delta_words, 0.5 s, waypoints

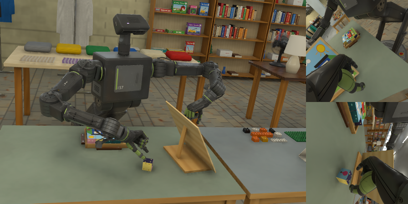R 38 673 1260, 73 67 -12, 15 2 99, 34, tips 15 13 124, 15 80 126, 6 43 74, -10 40 66, -21 39 60. L 277 637 1595, 0 100 0, 97 0 23, 34, tips 15 -13 125, 15 -80 125, 6 -43 74, -9 -41 65, -22 -39 60. Base. Camera 742, 4 33 94, 99 -11 0

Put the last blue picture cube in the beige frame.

R right 1 down 31 cw 1 close 8t500505500i500495500m500500500l501500499 L right 0 tipaway 0 open 1t500500500i500500500m500500500l500500500 B500500500
